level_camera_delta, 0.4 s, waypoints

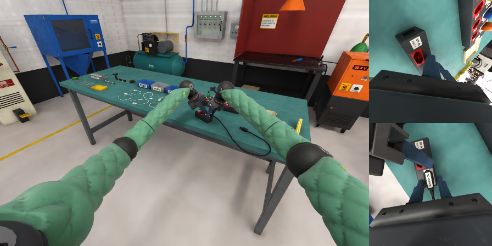R 164 515 882, -26 90 33, 78 0 62, 34. L 134 518 921, 59 80 9, 79 -60 12, 0. Camera 573, 0 55 83, 100 0 0

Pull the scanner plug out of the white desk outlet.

R500499502500500500466 L502521500500500503500
